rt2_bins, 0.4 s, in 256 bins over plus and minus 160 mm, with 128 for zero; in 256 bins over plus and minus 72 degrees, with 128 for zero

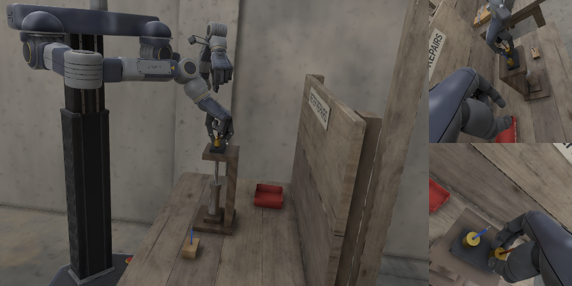R 508 161 311, 0 -1 -100, 78 63 -1, 12, tips 16 33 124, 23 59 125, 6 62 125, -10 41 57, -22 41 52. L 312 327 434, 0 0 -100, -86 51 0, 5, tips 15 -32 124, 16 -61 125, 6 -44 74, -10 -40 66, -21 -39 60. Base. Camera 1285 -613 642, -68 67 -30, 68 73 6

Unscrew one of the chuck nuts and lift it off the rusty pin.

0 129 127 128 128 128 190 255 128 128 128 128 128 128 128 128 128 128 129 127 128 128 128 128 128 128 128 128 128 240 128 128 128 128 128 128 128 128 128 128 128 128 128 128 128 128 128 128
